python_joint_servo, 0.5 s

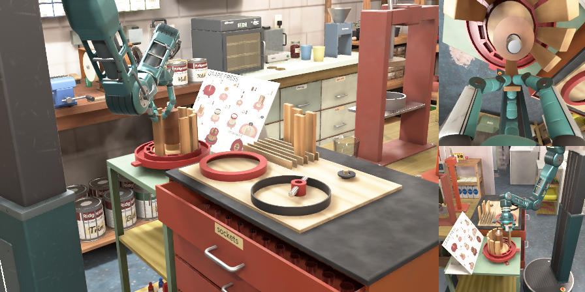R joints -21 20 103 31 -101 138, 444 192 104, -8 -6 -100, -24 -97 7, 10, tips 0 -10 149, 9 5 150, -16 9 153. Torso joints 834. Base. Camera -541 -871 481, 73 61 -32, 63 -77 -4
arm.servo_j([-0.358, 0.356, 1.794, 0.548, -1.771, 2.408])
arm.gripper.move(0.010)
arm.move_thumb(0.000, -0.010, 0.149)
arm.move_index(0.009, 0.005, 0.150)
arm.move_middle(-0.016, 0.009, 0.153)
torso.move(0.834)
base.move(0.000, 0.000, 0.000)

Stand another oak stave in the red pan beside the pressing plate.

arm.servo_j([-0.357, 0.339, 1.765, 0.544, -1.730, 2.383])
arm.gripper.move(0.000)
arm.move_thumb(0.000, -0.004, 0.146)
arm.move_index(0.000, 0.000, 0.144)
arm.move_middle(0.002, -0.001, 0.143)
